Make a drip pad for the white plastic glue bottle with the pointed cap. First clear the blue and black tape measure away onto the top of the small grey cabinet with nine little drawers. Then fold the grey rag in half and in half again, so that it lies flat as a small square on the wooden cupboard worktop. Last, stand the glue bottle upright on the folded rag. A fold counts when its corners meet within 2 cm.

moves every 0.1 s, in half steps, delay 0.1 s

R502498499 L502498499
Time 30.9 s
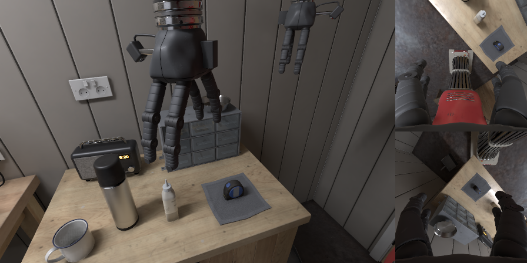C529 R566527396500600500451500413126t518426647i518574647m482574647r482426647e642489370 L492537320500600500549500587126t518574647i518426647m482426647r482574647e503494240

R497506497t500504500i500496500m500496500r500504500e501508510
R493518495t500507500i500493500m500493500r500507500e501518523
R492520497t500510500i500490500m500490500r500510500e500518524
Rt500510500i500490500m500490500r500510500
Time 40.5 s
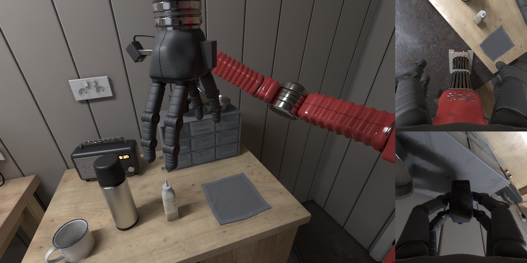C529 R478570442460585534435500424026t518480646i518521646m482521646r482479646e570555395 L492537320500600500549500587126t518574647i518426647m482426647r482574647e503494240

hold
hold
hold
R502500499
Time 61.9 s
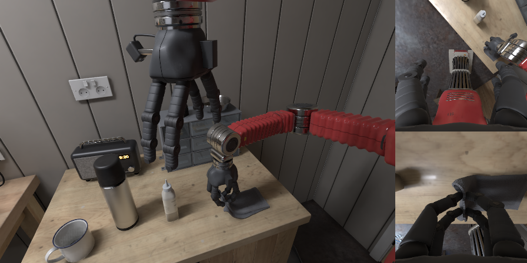C529 R513626365496600499596504529001t518497646i518514646m482513646r482496647e589574402 L492537320500600500549500587126t518574647i518426647m482426647r482574647e503494240

R582466524491500529500
R586494523491500526500
R583514523493500522500
R574532521493500517500
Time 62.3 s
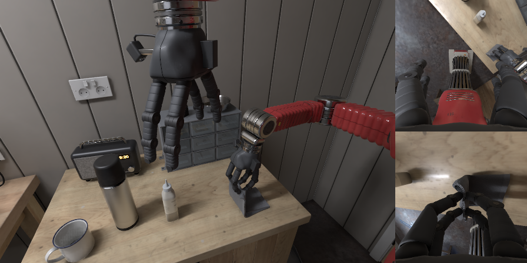C529 R528619370476597494593524528001t518497647i518513646m482513646r482495647e616570408 L492537320500600500549500587126t518574647i518426647m482426647r482574647e503494240

R560542517496500511500
R542546511497500505500
R528544508
R518536506498500501500
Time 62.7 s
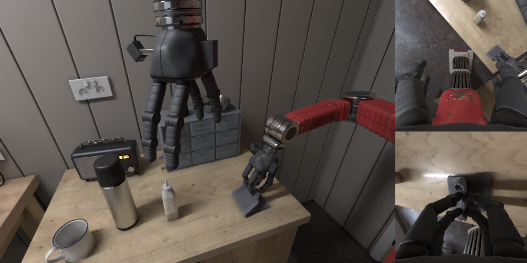C529 R540627373468594491590534527001t518497647i518513646m482513646r482495647e637568406 L492537320500600500549500587126t518574647i518426647m482426647r482574647e503494240

R513528502
R507514499
hold
R500498500
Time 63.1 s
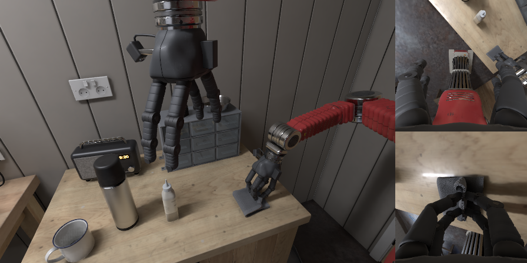C529 R543634374467594490590534527001t518497647i518513646m482513646r482495647e640568405 L492537320500600500549500587126t518574647i518426647m482426647r482574647e503494240

hold
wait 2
R507492502
R513490502
R515494503
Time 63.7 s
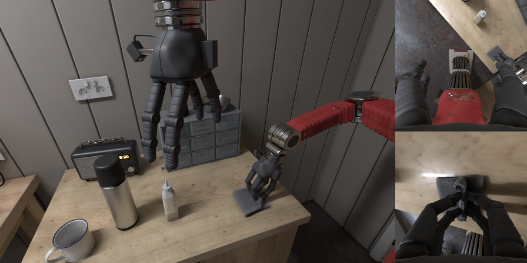C529 R543633374467594490590534527001t518497647i518513646m482513646r482495647e640568405 L492537320500600500549500587126t518574647i518426647m482426647r482574647e503494240

R513502502
R507504502
hold
hold
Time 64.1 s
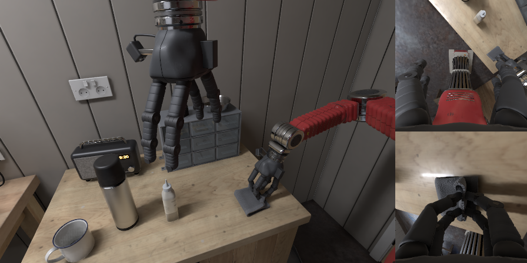C529 R545634375467594490590534527001t518497647i518513646m482513646r482495647e642567405 L492537320500600500549500587126t518574647i518426647m482426647r482574647e503494240

hold
Rt500492498i500507500m500507500r500494500
hold
Rt500491499m500507500r500494499
Rt500486502i500509501m500509501r500494500
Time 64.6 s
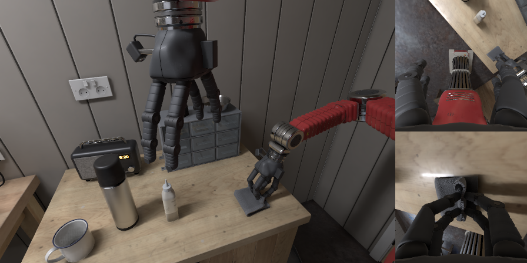C529 R545634375467594490590534527007t518492645i518515646m482516646r482492647e642567405 L492537320500600500549500587126t518574647i518426647m482426647r482574647e503494240

Rt500485502i500509501m500509501r500494499
Rt500485501i500509500m500509500r500494499
Rr500493499
Rm500504500r500492500
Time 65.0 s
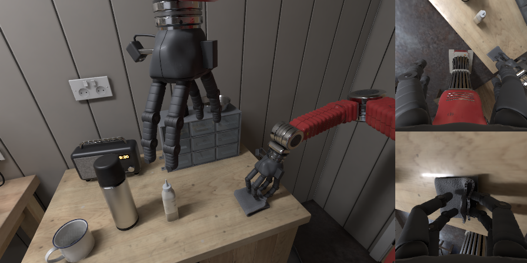C529 R545634375467594490590534527035t518475647i518526647m482526647r482486646e642567405 L492537320500600500549500587126t518574647i518426647m482426647r482574647e503494240

Rr500491501
Rr500490501
Rr500492501
hold
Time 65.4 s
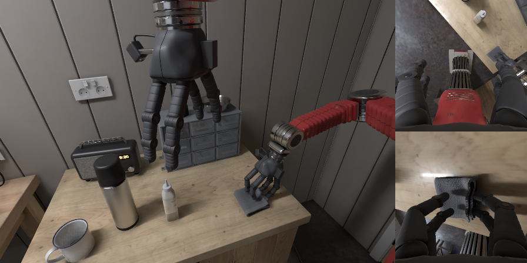C529 R545634375467594490590534527043t518471646i518529646m482529647r482474646e642567405 L492537320500600500549500587126t518574647i518426647m482426647r482574647e503494240

R506496500t500499500i500502500m500501500r500496500
R517484504t500495500i500505500m500505500r500494500
R528468508503496503500t500492500i500508500m500508500r500491500
R527444506508486509500t500490500i500511500m500511500r500489500
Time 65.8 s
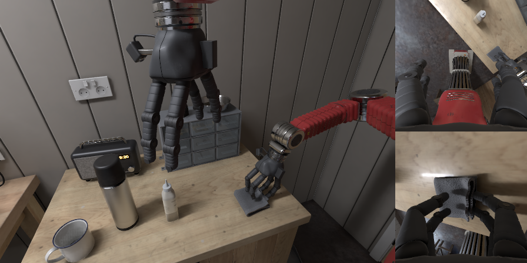C529 R546633375467594490590534527046t518469646i518531646m482530647r482469647e644566404 L492537320500600500549500587126t518574647i518426647m482426647r482574647e503494240

R511428501514474517500t500489500i500512500m500512500r500489500
R478432496521462521500t500489500i500512500m500512500r500488500
R448448492526454527500t500490500i500510500m500510500r500490500
R423472490528450532500t500494500
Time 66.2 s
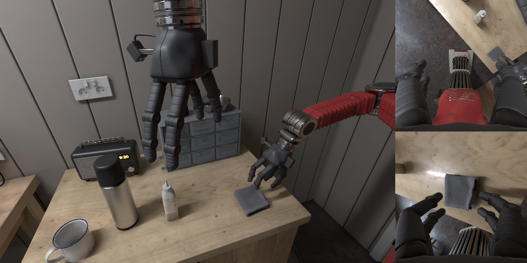C529 R548620376459591493580540544072t518456647i518544646m482544647r482457647e651561402 L492537320500600500549500587126t518574647i518426647m482426647r482574647e503494240

R411488490528450532500
R404494488529448533500e445526516
R404496488529448533500
R407496491529450533500
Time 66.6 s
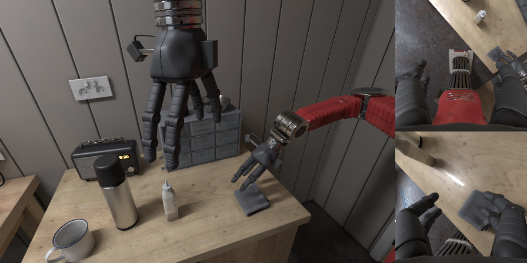C529 R530617374443581492549542576083t518450647i518550646m482549647r482450647e641565405 L492537320500600500549500587126t518574647i518426647m482426647r482574647e503494240

R409498489529450533500
R406496489529448533500
R407496491529450533500
R404494490529450533500
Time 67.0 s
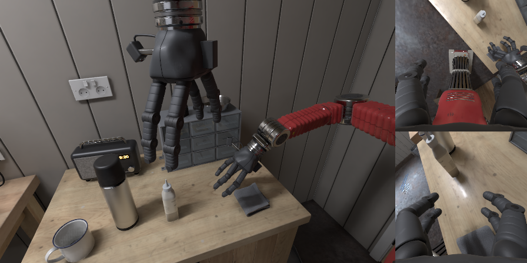C529 R510616371430569484509531595084t518450647i518550646m482550647r482450647e630571407 L492537320500600500549500587126t518574647i518426647m482426647r482574647e502494240

R410496491528452532500
R421494492525456529500
R434496494521464524500e444512496
R454496495516474518500e458506497
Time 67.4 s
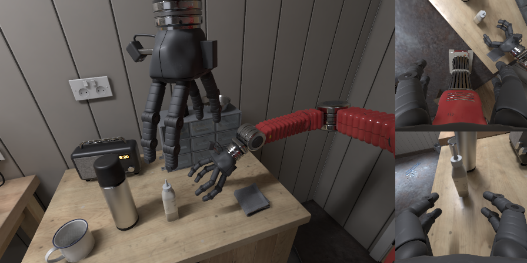C529 R491615369423557470471511595084t518450647i518550646m482550647r482450647e616576407 L492537320500600500549500587126t518574647i518426647m482426647r482574647e503494240

R470496497510484512500
hold
R499496498501498502500
hold
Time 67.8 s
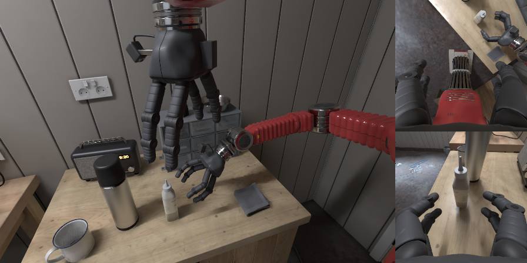C529 R484615368423553465458500591084t518450647i518550646m482550647r482450647e610578406 L492537320500600500549500587126t518574647i518426647m482426647r482574647e503494240

hold
R514498501496508495500t500504500i500498500m500499500r500501500
R531498502492516491500t500507500i500494500m500495500r500505500
R552498502487526485500t500510500i500491500m500492500r500508500
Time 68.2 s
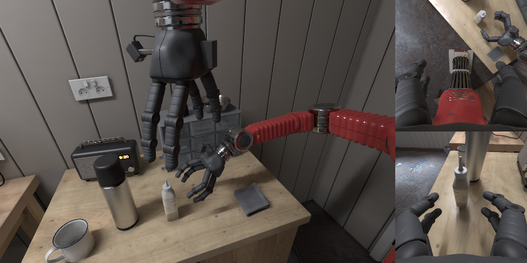C529 R485615368423553465460501592083t518451647i518550646m482550647r482450647e610577406 L492537320500600500549500587126t518574647i518426647m482426647r482574647e503494240

R568500505482534479500t500510500i500489500m500489500r500510500
R582502506478540472500i500489500m500489500r500511500
R587504506474546470500t500507500i500488500m500488500r500512500
R592504505474548470500t500508500i500488500m500488500r500512500
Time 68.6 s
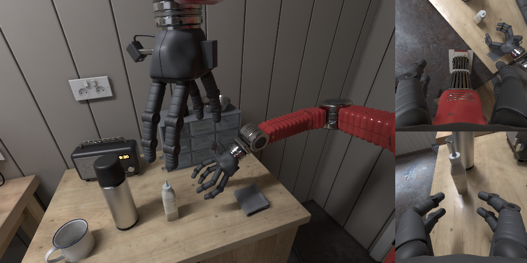C529 R497616370424561476482517597060t518462647i518538646m482539647r482460647e621574407 L492537320500600500549500587126t518574647i518426647m482426647r482574647e503494240

R593504507474550470500t500510500i500495500m500494500r500510500
R592502508474550470500t500505500i500495500m500495500r500505500
R593504509472550468500i500499500m500499500r500501500
R592502508472548468500t500505499i500491498m500490498r500508498
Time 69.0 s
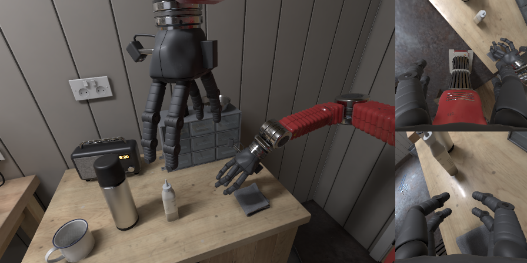C529 R516618372432573489521534592041t518472647i518529647m482529647r482472647e633570407 L492537320500600500549500587126t518574647i518426647m482426647r482574647e503494240

R589504508472548468500t500502500i500499500m500498500r500502500
R592504508474550467500t500503499i500496499m500496499r500505499
R590506509474550467500t500499501i500502501m500502501r500498501
R583514510472548468500t500499500
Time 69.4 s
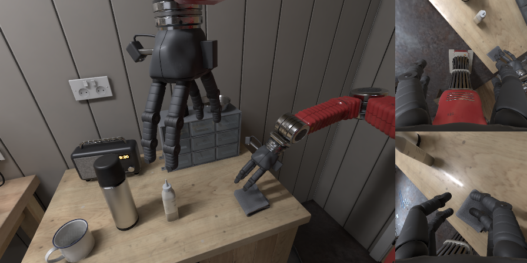C529 R535619374447585495558541571034t518475646i518525646m482524646r482476646e644565405 L492537320500600500549500587126t518574647i518426647m482426647r482574647e503494240

R568528508474546470500
R544550504478540474500r500499500
R520566501482534476500
R503560500487522485500
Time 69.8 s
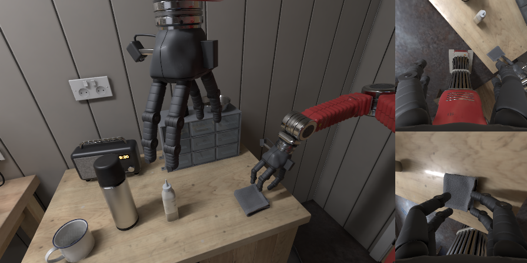C529 R550626375464593494584536540036t518474646i518526647m482526647r482475647e649562403 L492537320500600500549500587126t518574647i518426647m482426647r482574647e503494240

R500542500493514492500
R502530499497506497500
R502522499
hold
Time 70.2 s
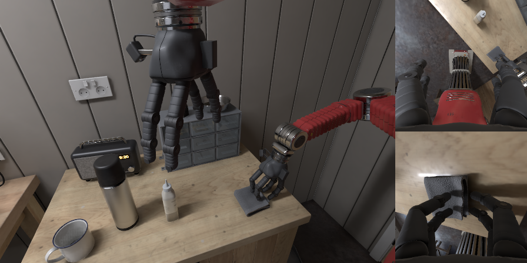C529 R550636375470595491591531527036t518474646i518526647m482526647r482474647e646566404 L492537320500600500549500587126t518574647i518426647m482426647r482574647e503494240

R500502500
hold
hold
R499498498500500503500t500503500i500497500m500496500r500504500
R497498497498500504500t500504500i500495500m500494500r500505500
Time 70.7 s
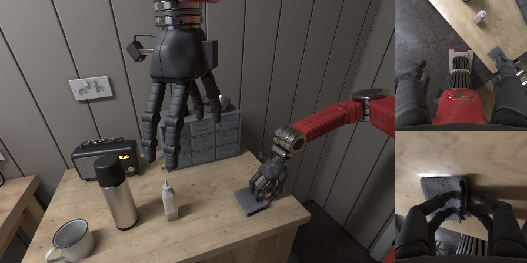C529 R550638375470595491591531527036t518474646i518526647m482526647r482475647e645566404 L492537320500600500549500587126t518574647i518426647m482426647r482574647e503494240

R496494498502500496500t500504500r500505500
R495492497505500485500t500504500i500495500m500494500r500505500e461510510
R489490496507500475500t500504500i500495500m500494500r500505500
R489490496508500472500t500504500i500495500m500494500r500506500
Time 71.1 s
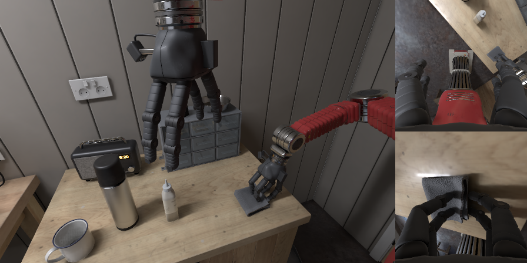C529 R549637375475597493592526528025t518479646i518520647m482519647r482480647e639568406 L492537320500600500549500587126t518574647i518426647m482426647r482574647e503494240

R492492497507500475500t500504501i500495500m500494500r500506500
R493492498507500478500t500504501i500495500m500494500r500506500
R492494497507500483500t500505500i500495500m500494500r500506500
R492496497504502489500t500506500i500495500m500494500r500506500
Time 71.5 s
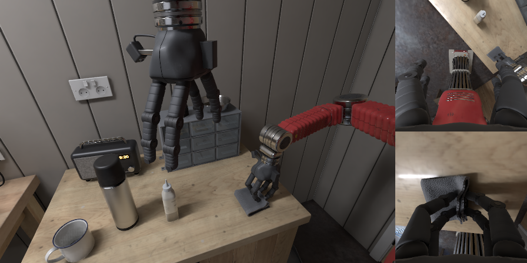C529 R548636375490599497595510529016t518483647i518515647m482513647r482485647e629571407 L492537320500600500549500587126t518574647i518426647m482426647r482574647e502494240

R495498497502500493500t500506500i500495500m500493500r500507500
R496498498502500496500t500506500i500495500m500493499r500507499
R497498497t500506499i500494499m500491498r500509498
Rt500507499i500493499m500495498r500507498
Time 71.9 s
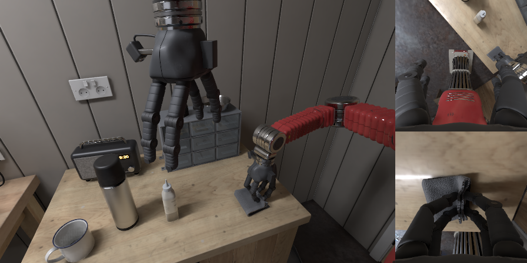C529 R546636374496600499596504529007t518489648i518512647m482510649r482488649e624573407 L492537320500600500549500587126t518574647i518426647m482426647r482574647e502494240

Rt500507499i500492499r500505498
Rt500507497i500490496m500487495r500513495
R500496500t500517491i500476488m500473487r500526487
R499486498t500525485i500465478m500463477r500537477
R499476498t500527485i500463477m500461475r500539475
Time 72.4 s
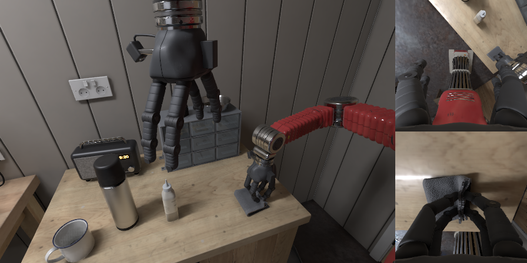C529 R546636374497600499596503529003t518491648i518510648m482509648r482489648e623573407 L492537320500600500549500587126t518574647i518426647m482426647r482574647e502494240

R497472497t500526485i500464477
R499476498
hold
R500494500
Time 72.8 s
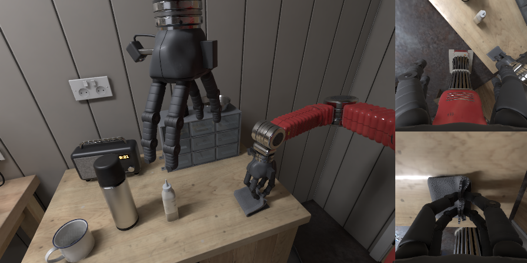C529 R545631374497600500596503529002t518492647i518510648m482508648r482490648e622572407 L492537320500600500549500587126t518574647i518426647m482426647r482574647e502494240

hold
hold
R504510499
R506520500
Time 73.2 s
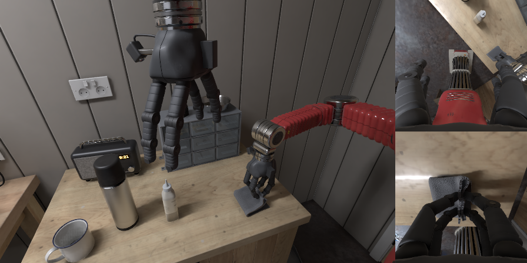C529 R545631374497600499596503529002t518492647i518510648m482508648r482490648e622571408 L492537320500600500549500587126t518574647i518426647m482426647r482574647e502494240

R506524500
R504516502
R503508500
hold
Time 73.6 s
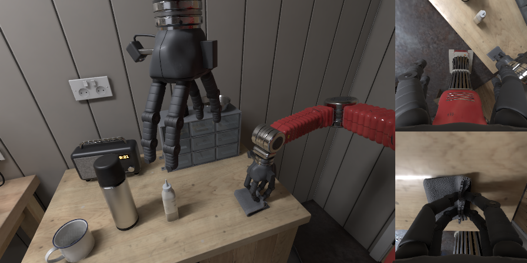C529 R546635374497600499596503529002t518492647i518510648m482508648r482490648e623573407 L492537320500600500549500587126t518574647i518426647m482426647r482574647e502494240

hold
R504498499498500504500r500538476
R508500501496500511500t500517490i500474485m500473484r500528484
R510500502496500514500t500499496i500496495m500496494r500506494
R510500502496500514500t500487499i500511499m500513498r500489498
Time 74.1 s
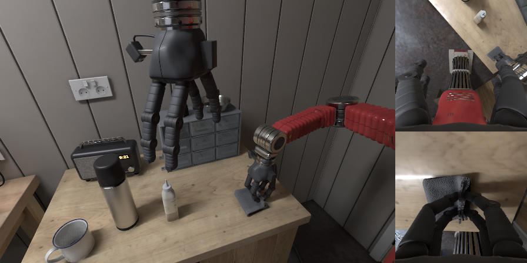C529 R547636374494600498596507528003t518492647i518510647m482508648r482490648e626572407 L492537320500600500549500587126t518574647i518426647m482426647r482574647e502494240

R510502502496500514500t501486500i500515500m500516499r500487499
R510502502496500514500t501486501i500516501m500516500r500486500
R510500502495500512500t500494500i500507500m500508500r500492500
R510500502496500511500t500499500i500501500m500502500r500498500
